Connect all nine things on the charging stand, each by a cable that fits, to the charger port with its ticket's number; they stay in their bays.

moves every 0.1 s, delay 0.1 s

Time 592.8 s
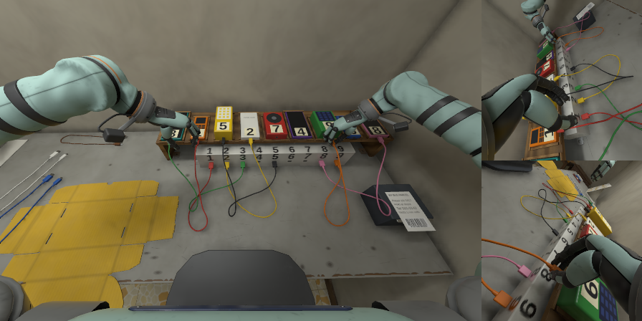C554 R577601343500600500400500499005t513529604i521546605m505548605e621556276 L462580320500600499408499462028t513481605i520441605m505440606e378546275 E500548

R499498502
R499498503
R500498502
R501498501
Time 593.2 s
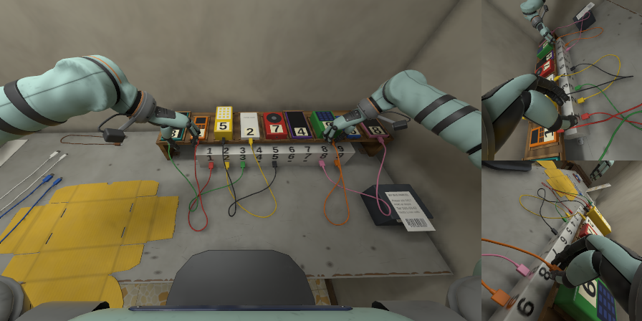C554 R577601344500600500400500499006t513529604i521546605m505548605e620557277 L462580320500600499408499462028t513481605i520441605m505440606e378546275 E500548

hold
R500498500
hold
R500499500
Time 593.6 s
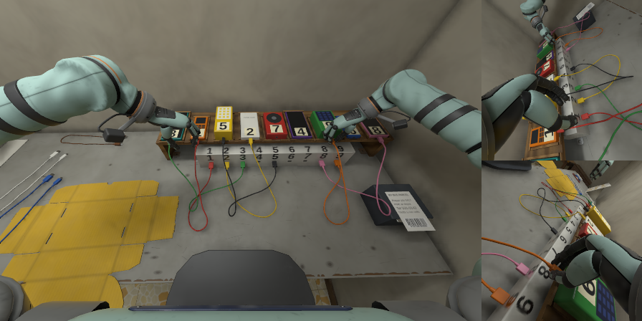C554 R577601344500600500400500499006t513529604i521546605m505548605e619557278 L462580320500600499408499462028t513481605i520441605m505440606e378546275 E500548

hold
hold
R500498501t504521491i496487494m500491496
R500499502500499500500t504524489i496486493m499490495
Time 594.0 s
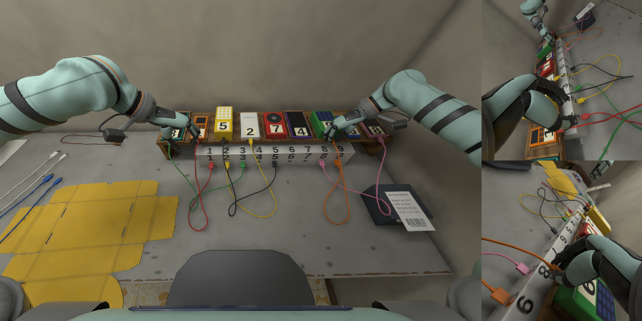C554 R577601345500600500400500499006t513529604i521546605m505548605e619557278 L462580320500600499408499462028t513481605i520441605m505440606e378546276 E500548

R500499503m499490495
R500499503500499500500
hold
hold
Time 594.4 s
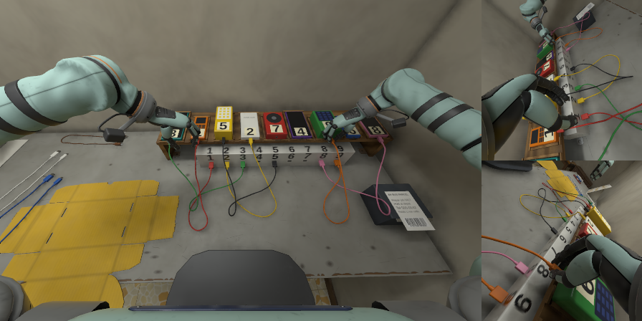C554 R577601346500600500400500497005t514530604i521547605m506548605e618557280 L462580320500600499408499462028t513481605i520441605m505440606e378546276 E500548

hold
R500499502t503527487i495483492m499488494
R500499503t505534480i494479489m498484491
R500499505t505535478i494478488
R500499506t504537478i492477488m497483491
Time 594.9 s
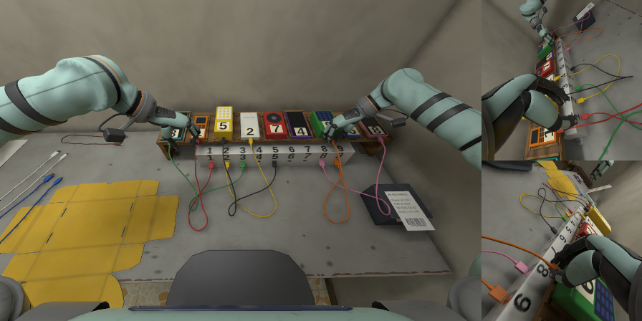C554 R577602347500600500400500497005t515530603i522547605m507548605e618557281 L462580320500600499408499462028t513481605i520441605m505440606e378546276 E500548

R500499506m497482490
R500499507t504535479
R501499505i494474486m498480488
R502498504t503534479i494477488
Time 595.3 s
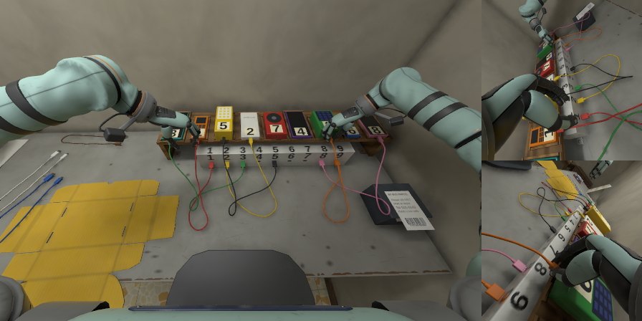C554 R577602348500600500400500497004t516532603i521549606m505549605e617558282 L462580320500600499408499462028t513481605i520441605m505440606e378546276 E500548

R500499504
R498499504
R498499504
R498498503501500500500
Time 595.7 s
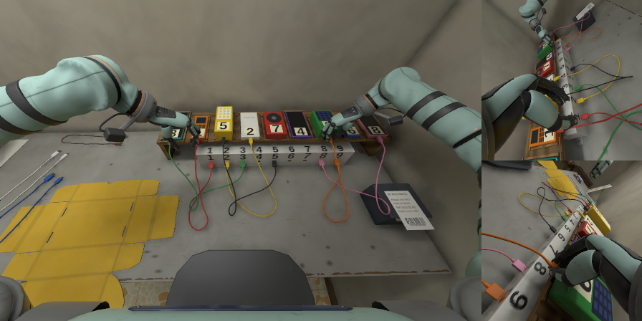C554 R577602349500600500400500497004t516532603i521548606m507548605e616558283 L462580321500600500408499462028t513481605i520441605m505440606e378546277 E500548

hold
hold
R499498502
R499498500
R499498499
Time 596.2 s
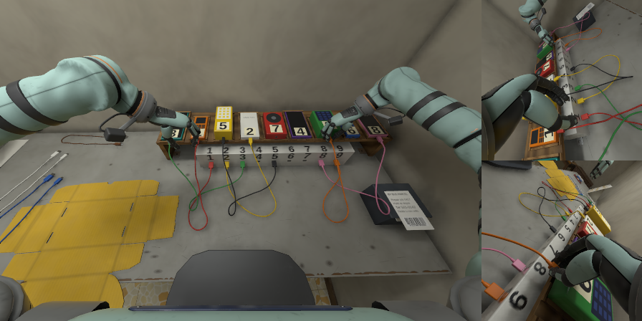C554 R577602348500600500400500497004t517532603i521548606m507548605e616558282 L462580321500600499408499462028t513481605i520441605m505440606e378546277 E500548

R499498498
hold
hold
Rt502527486i496483492m498485492
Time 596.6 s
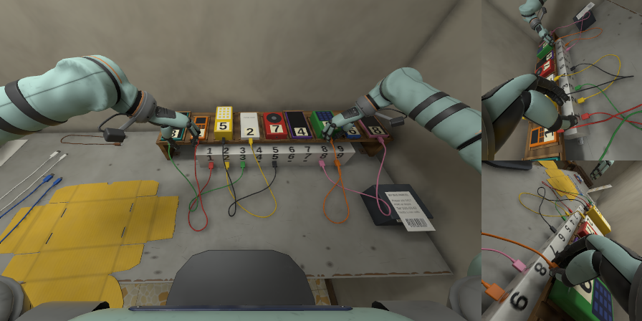C554 R577602347500600500400500497004t516532603i521548606m507548605e617557280 L462580320500600499408499462028t513481605i520441605m505440606e378546276 E500548

Rt500510497i499494498m499495498
Rt500499500i499501500m502500500
Rm504502500
R499499501t501499499i499502500m502502499
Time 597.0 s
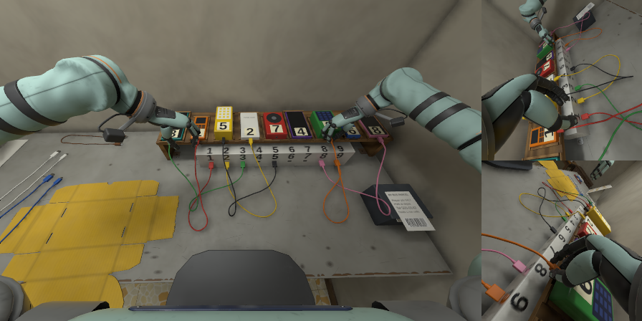C554 R577601347500600501400500497006t514529604i523549606m505549606e617557280 L462580320500600499408499462028t513481605i520441605m505440606e378546276 E500548

Rt500499499i499502499m500502499
Rt499496500i499507500m500505500
Rt498489500i499511499m500509500
Rt498490501i499508500m499508501
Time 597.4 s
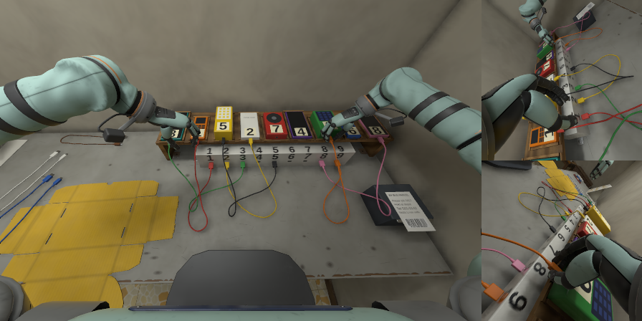C554 R576602347500600500400500497012t516527603i521552606m507552605e617557280 L462580320500600499408499462028t513481605i520441605m505440606e378546275 E500548

Rt498495501m499505500
hold
hold
hold
hold
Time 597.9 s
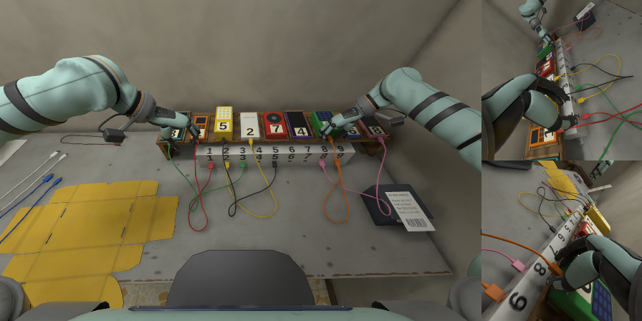C554 R576602347500600500400500497028t513519605i520560606m506560605e617557280 L462580320500600499408499462028t513481605i520441605m505440606e378546275 E500548

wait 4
R500497498
R500488493
R499477486e508484492
R495470479
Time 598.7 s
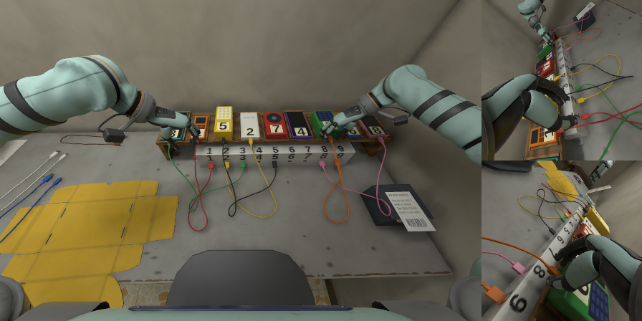C554 R576597344500600501400500497028t513519605i520560606m506560605e620554277 L462580320500600499408499462028t513481605i520441605m505440606e378546275 E500548

R488467475499501500500
R477473474499503500500
R467483475500504501500
R460488479500505501500
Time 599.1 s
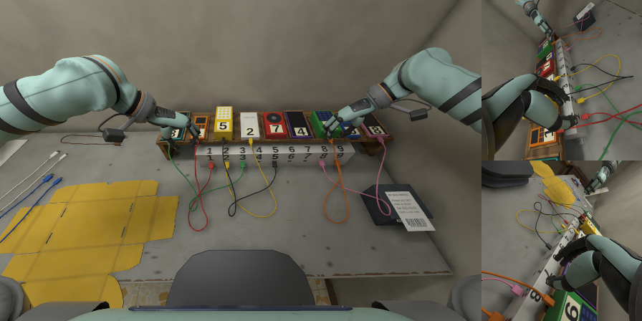C554 R567586334500600501400500501028t513519605i520560606m506560605e624547272 L462580320500600499408499462028t513481605i520441605m505440606e378546276 E500548

R457489483499506501500
R456488486499507501500
R456488487500507501500
R463490489500506500500
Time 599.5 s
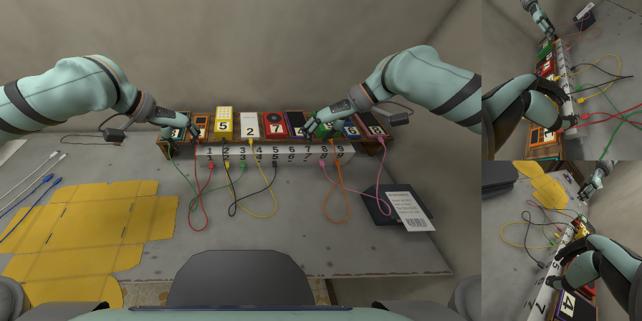C554 R550582328500600500400500510028t513519605i520560606m506560605e623546274 L462580320500600499408499462028t513481605i520441605m505440606e378546275 E500548

R472492491500505501500
R484495495
R495498498
R500499499500500500500
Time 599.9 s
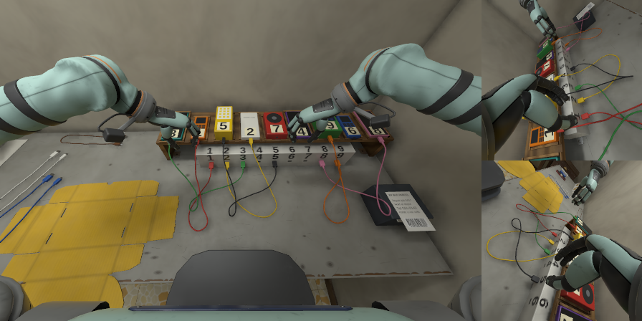C554 R540580325500600500401500515028t513519605i520560606m506560605e620545278 L462580320500600499408499462028t513481605i520441605m505440606e378546275 E500548

hold
hold
hold
B497504500
B490510499
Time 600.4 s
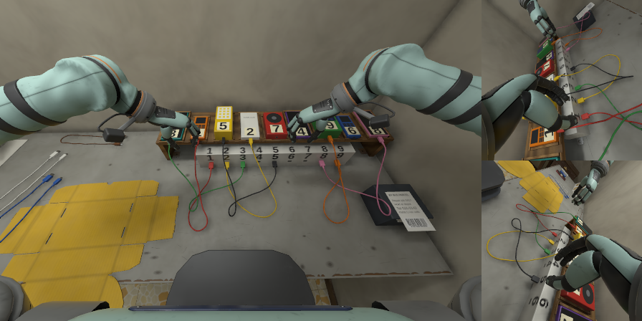C554 R540580325500600500401500516028t513519605i520560606m506560605e620545278 L462580320500600499408499462028t513481605i520441605m505440606e378546275 E500548

B483517498
B477525498
B472531498
B466536497
